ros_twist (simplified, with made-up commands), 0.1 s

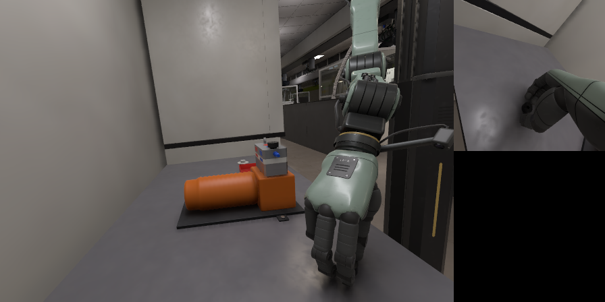R 304 656 20, 0 0 -100, 60 80 0, 37, tips 19 29 148, 30 87 150, 8 83 150, -13 50 75. Camera 391 964 260, 27 -94 -19, -96 -26 -10

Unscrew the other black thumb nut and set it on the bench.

twist: {linear: {x: 0.000, y: 0.001, z: 0.004}, angular: {x: 0.00, y: 0.00, z: 0.00}}
gripper: {position: 0.036}
thumb: {thumb_x: 0.000, thumb_y: 0.000, thumb_z: 0.000}
index: {index_x: 0.000, index_y: 0.000, index_z: 0.000}
middle: {middle_x: 0.000, middle_y: 0.000, middle_z: 0.000}
ring: {ring_x: 0.000, ring_y: 0.000, ring_z: 0.000}
